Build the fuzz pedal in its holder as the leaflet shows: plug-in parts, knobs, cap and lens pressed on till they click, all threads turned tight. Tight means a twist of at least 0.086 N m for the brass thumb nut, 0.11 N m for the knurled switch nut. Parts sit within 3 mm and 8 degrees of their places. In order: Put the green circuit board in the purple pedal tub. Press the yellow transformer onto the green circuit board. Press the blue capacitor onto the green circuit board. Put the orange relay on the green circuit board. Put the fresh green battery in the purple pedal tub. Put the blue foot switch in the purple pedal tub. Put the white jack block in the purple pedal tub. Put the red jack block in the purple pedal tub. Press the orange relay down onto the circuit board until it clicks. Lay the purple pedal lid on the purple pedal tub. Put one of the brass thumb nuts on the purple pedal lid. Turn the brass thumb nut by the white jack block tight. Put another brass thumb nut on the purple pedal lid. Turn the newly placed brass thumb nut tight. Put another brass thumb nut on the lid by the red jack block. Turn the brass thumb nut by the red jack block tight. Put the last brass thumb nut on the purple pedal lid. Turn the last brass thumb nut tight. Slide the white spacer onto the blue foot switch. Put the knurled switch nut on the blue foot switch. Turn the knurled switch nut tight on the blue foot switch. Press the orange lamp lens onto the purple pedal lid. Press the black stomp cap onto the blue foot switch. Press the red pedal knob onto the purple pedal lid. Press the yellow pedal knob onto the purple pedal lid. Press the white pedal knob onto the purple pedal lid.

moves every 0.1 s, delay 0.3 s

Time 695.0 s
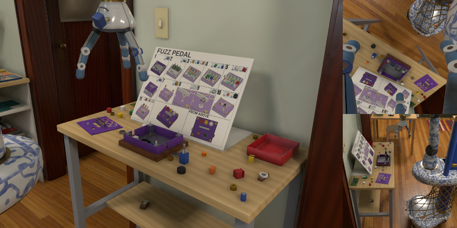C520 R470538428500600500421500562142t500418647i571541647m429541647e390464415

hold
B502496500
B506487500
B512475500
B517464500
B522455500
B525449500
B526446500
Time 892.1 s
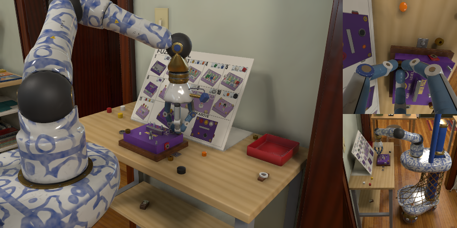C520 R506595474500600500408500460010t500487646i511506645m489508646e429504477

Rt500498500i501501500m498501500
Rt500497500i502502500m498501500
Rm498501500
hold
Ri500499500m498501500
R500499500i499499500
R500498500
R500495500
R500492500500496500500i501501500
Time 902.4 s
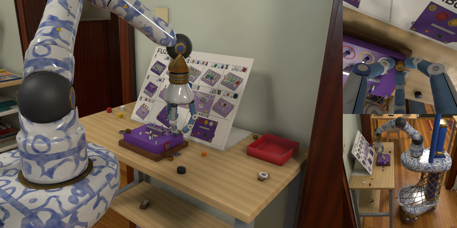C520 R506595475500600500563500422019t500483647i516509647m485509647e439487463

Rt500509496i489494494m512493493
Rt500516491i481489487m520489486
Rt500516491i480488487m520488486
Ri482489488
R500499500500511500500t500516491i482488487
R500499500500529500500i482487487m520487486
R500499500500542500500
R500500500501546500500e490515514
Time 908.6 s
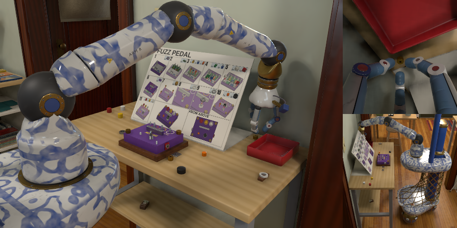C520 R571599487497598518401494513021t500481647i516510647m484509647e503513443

R499509504
R499508503
R500505501
hold
hold
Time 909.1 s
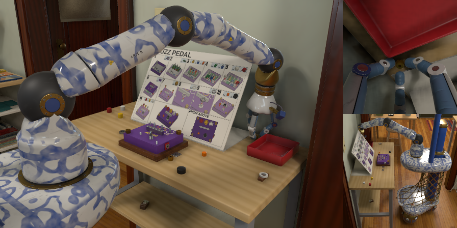C520 R570605490497598518401494514021t500481647i516510647m484509647e503516445

Rt500505500i496497500m505497500
hold
Rt500505500i496497500m505497500
Rt500505500i496497500m505497499
Rt500502499i498498499m504498498
Rt500505497i494496496m508495495
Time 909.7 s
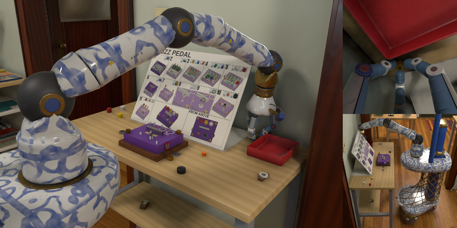C520 R570606490497598518401494514014t500485647i513508646m487508647e503516445

hold
hold
Ri494497497
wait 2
R500497499
R500493499
R500489497
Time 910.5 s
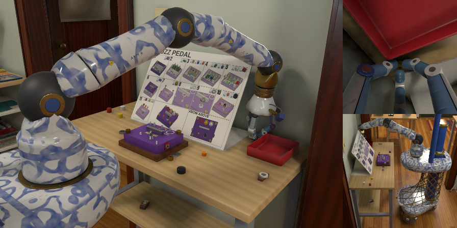C520 R570606490497598518401494514010t500487646i512507646m489506647e503516445

R501487496
R501485493
R501484492
R500489494
R500496498500500500500
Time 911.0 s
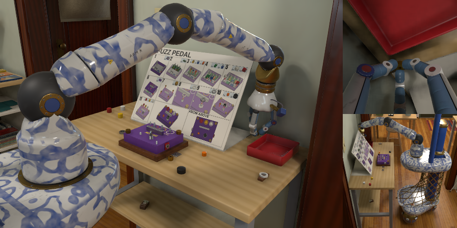C520 R571601488497598518401494514010t500487646i512507646m489506647e503514444

hold
hold
R500492495
R500482488
R497472475e491476489
R491466464500499500500e485465483
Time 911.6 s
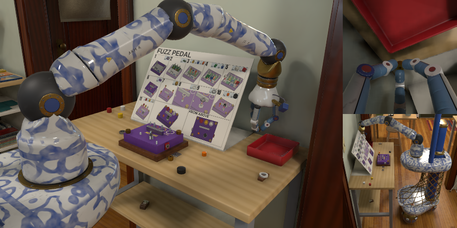C520 R571597486497598518401494514010t500487646i512507646m489506647e502510442

R479463458500498500500e476456477
R466464456500498501500e467452475
R454469461500497501500
R446475466499497501500
R440482472499496501500
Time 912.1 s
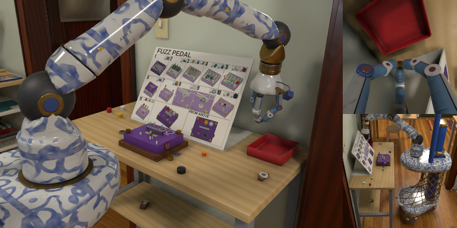C520 R565581470498598519401495512010t500487646i512507646m489506647e491490432

R437487476499496501500t500505497m506497497
R434493480499496502500
R433497485499496502500
R432503489499495502500
R432509493499495502500
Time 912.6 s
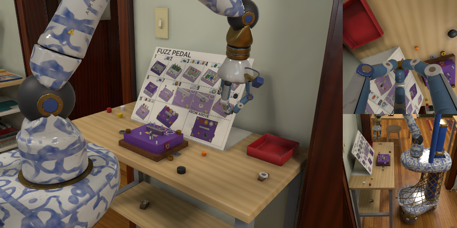C520 R534570453497598518400496506010t500487646i512507646m489506647e464470418

R434517499500495501500
R440525505500495501500
R456534512
R474539517499498502500
R491533516
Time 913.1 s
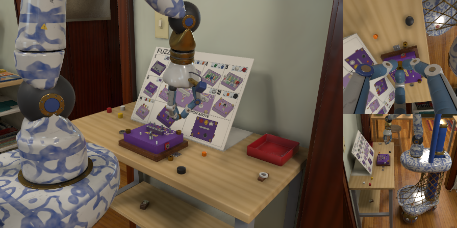C520 R502573449496598518400496498010t500487646i512507646m489507647e444465409

R501522512
R503511506
hold
hold
hold
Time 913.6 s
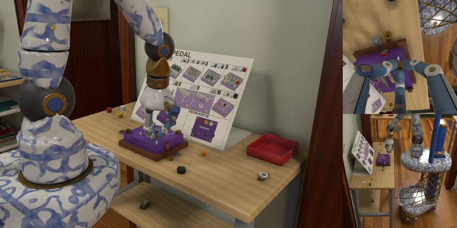C520 R490591456493598516400494495010t500487646i512507646m489507647e451466416

R501501500502499501500t500503499i495499498m504497498
R502503500
R501502500502500501500
R500501500i496498498m505498497
R500503499500500500500
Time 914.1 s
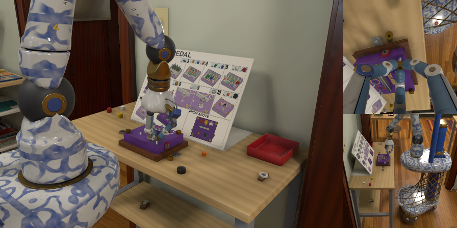C520 R490592456492598518400493494011t500487646i511507646m489506647e453466416

R500506500
R500506500
R500505500
hold
Ri495497498m506497498
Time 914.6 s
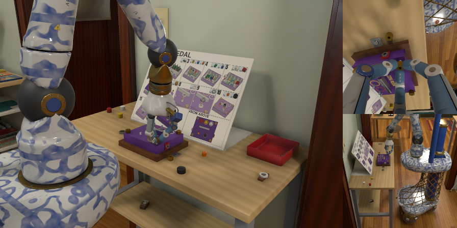C520 R490594456492598519400493494011t500487646i511507646m489507646e455467417

Rt500504498i494496497m507497497
Rm508496497
Rt500503499i495497498m506497498
Rt500501500i498499499m502499499
Rt500499500i501500500m499500500
Rt500499500i501501500m499501500
Rt500498500i502501500m498501500
Rt500497500i502501500m498501500
Ri502502500m498501500
Ri501501500m498502500
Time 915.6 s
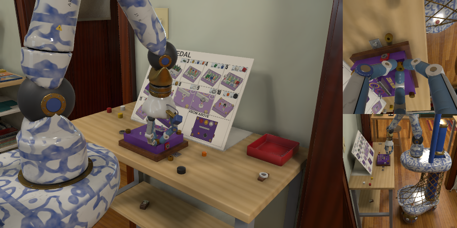C520 R490595456492598519400493494015t500485646i513508646m487508647e455467418

Rt500499500i501500500
Ri501500501
Rm499500500
hold
Ri501500500
R500499500t500499501
R500493500
R500488500499498500500t500499500
R499489500496488496500
R499494501492477493500
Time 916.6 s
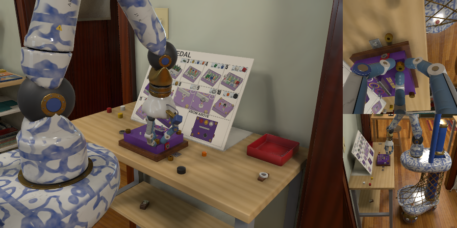C520 R490594456492598519400493494021t500482647i516509647m484509647e455467418

R499498502490471492500
R500500502489471493500
R500500501493481496500
hold
hold
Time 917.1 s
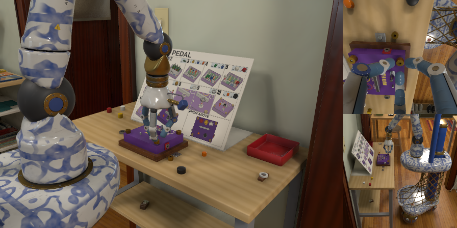C520 R490591456497600505408500461021t500481646i516509647m484509647e451466417

R500505500
R500509500
R500509500
R500507500
R500504500
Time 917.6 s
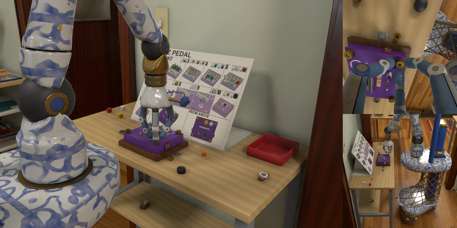C520 R490593456499600501413500451021t500481646i516509647m484509647e452467420

hold
hold
Rt500503500i498499500m503498500
Rt500505500i496497500m505497500
Ri496497500m505497500
Rt500505500i495497500
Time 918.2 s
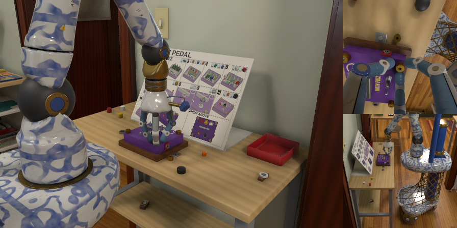C520 R490595456499600501413500451020t500482646i516509647m484509647e454467421

Rt500502499i496498498m505497497
R500500500t500505497i492496495m510495494
R500500500500504500500t500507496i490495494m512493493
R500500500500523500500i490495494m511494494
R500499500500544500500
R500499500499554500500t500507496i490494494m511493493
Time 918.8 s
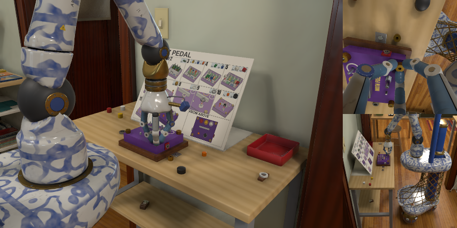C520 R490595456499600501413500451011t500487646i512506646m489507647e454467421

R500499500499556500500t500509495i488494493m512491492
R500499500500557500500t500510495i487493492m514490491
R500499500500557500500t500510495i486493492
R500499500500556500500m514490491
R500499500500556500500
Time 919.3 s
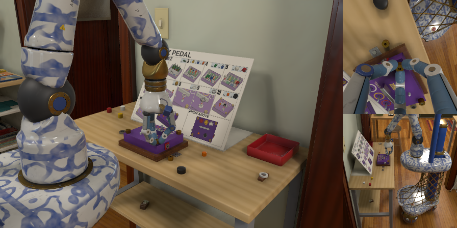C520 R490595456500600500406500535009t500487645i512506646m490507646e452467422

R500499500500556500500e494500505
R500499500500556500500
R500499500500556500500
R500499499500557500500
R500499500500557500500
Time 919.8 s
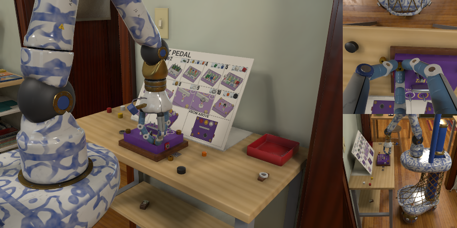C520 R490595456500600500474500597009t500487645i511506646m490507646e451468424

R500499500500556500500
R500499500500556500500
R500499500500556500500
R500499500501556500500
R500499500501556500500e493500506
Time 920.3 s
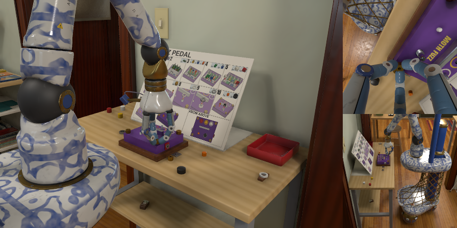C520 R490595456500600500579500562009t500487646i511506646m490506646e449468427

R500499500500556500500t500511494m513489491
R499499500500556500500
R500499500500556500500
R500499500500556500500
R500499500500556500500
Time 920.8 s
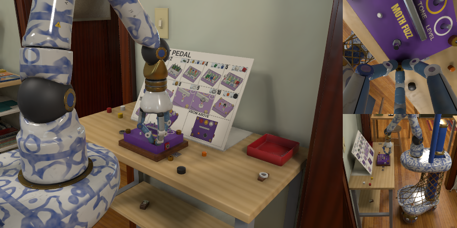C520 R490595456500600500592500461009t500487645i511506646m489506646e446468431

R500499500500556500500
R500499500500556500500e488504513
R500499500500556500500
R500499500500556500500
R500499500500552500500
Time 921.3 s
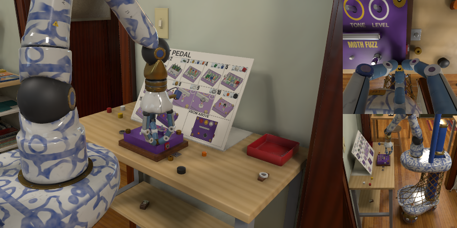C520 R490595456500600500511500401009t500487645i511506646m489506646e441470436

R500499501500533500500
hold
hold
Ri487491491
Rt500508496i490493494m510492494
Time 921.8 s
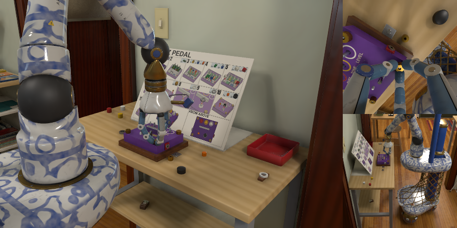C520 R490595456500600501435501424009t500487645i511506646m489506646e436472442

Rt500503499i496498498m503497498
Rt500499500i500501500m499500500
Rt500499500i501501500m499500500
R500499500t500498500i501501500m499500500
Rt500498499i501501499m498501499
Ri501501499
Rt500499500
Rm498501500
R500499500t500499501i501501501
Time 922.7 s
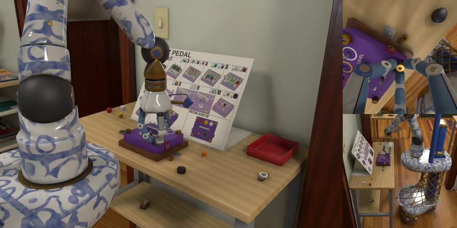C520 R490595456500600501435501424015t500484645i514508646m487508646e436472441

R500497500t500498501i501501501m498501501
R500494499i501501501
R500491499499496500500
R500494500500477500500i501500500
R500498501500456500500
R501499500500446500500
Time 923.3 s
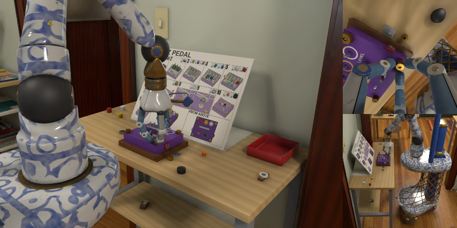C520 R490593456500600501436500423020t500482646i515509646m484509647e435471439

R500499500500444500500
R500500500500444500500
R500500500500444500500
R500500500500444500500
R500499500500444500500
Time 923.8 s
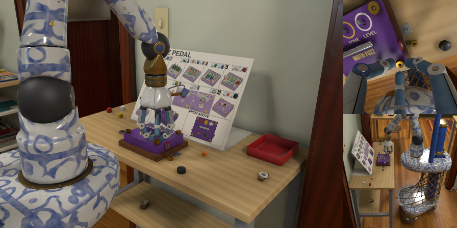C520 R490592456500600500517500401021t500482646i516509646m484509647e441468431

R500499500500444500500
R500500500500444500500
R500500500500444500500
R500500500500444500500
R500500499500444500500
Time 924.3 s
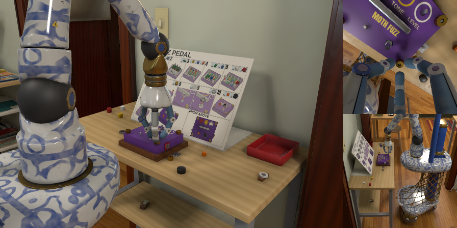C520 R490592456500600500590500457021t500482646i516509646m484509647e444467427

R500500500500444500500
R500499500500444500500
R500499500500444500500
R500500500499444500500
R500500500499444500500
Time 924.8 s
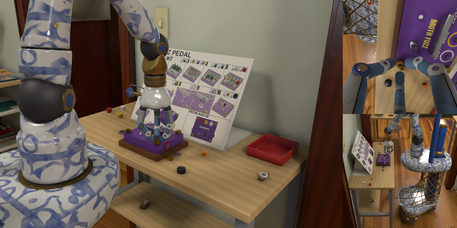C520 R490592456501600500575499566021t500482646i516509646m484509647e447467424

R500500500500444500500
R500500500500444500500
R500500500500444500500
R500500500500444500500
R500500500500444500500
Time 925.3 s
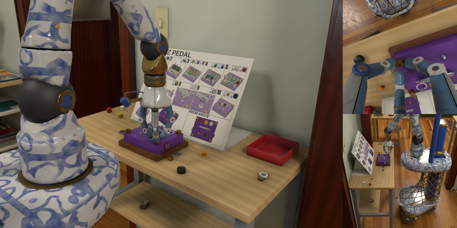C520 R490592456501600501480500598021t500482646i516509646m484509647e449467422

R500500500500443500500
R501500500500443500500
R500499500500444500500
R500499500500444499500
R500501500500448499500
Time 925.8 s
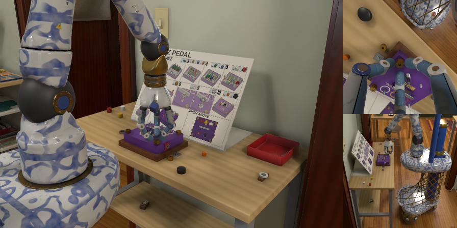C520 R490592456500600501405499530021t500482646i516509646m484509647e450467421

R500506499500468500500
R500510500500488500500
R500507500
hold
hold
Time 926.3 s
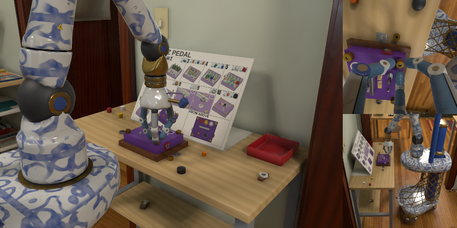C520 R490593456500600501413500451021t500482646i516509646m484509647e452467422

hold
Rt500502500i498499500m503499500
Rt500504500i496498500m505497500
Rt500504500
Rt500504500i496498500m504498500
Rt500502499i497498498m504498498
